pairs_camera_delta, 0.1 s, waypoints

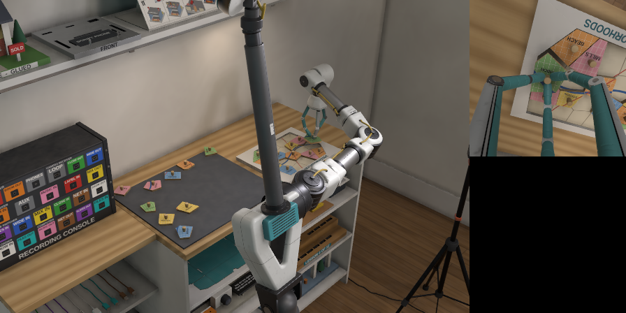R 335 -92 2544, -5 81 58, -82 30 -49, 8, tips 0 -11 199, 10 5 199, -8 5 199. Base. Camera 1332, 0 -85 -53

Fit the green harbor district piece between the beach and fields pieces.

position x=+1 y=+19 z=+10 rotation rx=+0.3 ry=+0.8 rz=+0.5 grip=-8 thumb thumb_x=+0 thumb_y=+7 thumb_z=-2 index index_x=-7 index_y=-5 index_z=-3 middle middle_x=+9 middle_y=-6 middle_z=-4 | base forward=+0 left=-1 turn_left=+0.0
